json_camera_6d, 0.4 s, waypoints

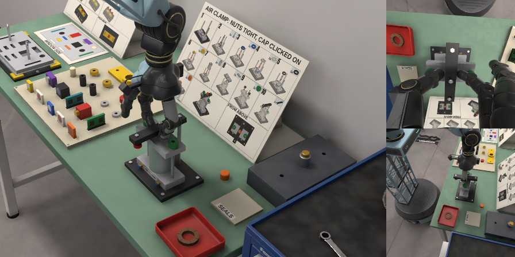R -85 -6 1380, -6 81 59, -60 -50 62, 28, tips 0 -27 175, 30 95 176, 0 25 178, -30 94 176. Base. Camera 981, 4 -80 -60
{"arm": {"position": [-0.085, -0.006, 1.380], "rotation": [-0.796, 0.320, -0.514, -0.602, -0.499, 0.623], "gripper": 0.028, "thumb": [0.000, -0.027, 0.175], "index": [0.030, 0.095, 0.176], "middle": [0.000, 0.025, 0.178], "ring": [-0.030, 0.094, 0.176]}, "base": [0.000, 0.000, 0.000]}

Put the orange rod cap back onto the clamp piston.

{"arm": {"position": [-0.085, -0.011, 1.376], "rotation": [-0.796, 0.320, -0.514, -0.602, -0.499, 0.623], "gripper": 0.032, "thumb": [0.000, -0.029, 0.175], "index": [0.030, 0.119, 0.161], "middle": [0.000, 0.026, 0.178], "ring": [-0.030, 0.116, 0.164]}, "base": [0.000, 0.000, 0.000]}
